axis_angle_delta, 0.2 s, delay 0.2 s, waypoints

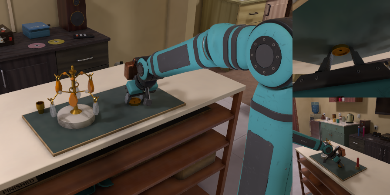R 669 -254 29, 53 -21 -82, 38 92 1, 54. Camera -57 567 615, 56 -69 -47, -77 -64 3

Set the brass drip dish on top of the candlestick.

position: 0.1 0.3 2.4; rotation: -0.72 0.10 -0.68 0.7; gripper: 5.1
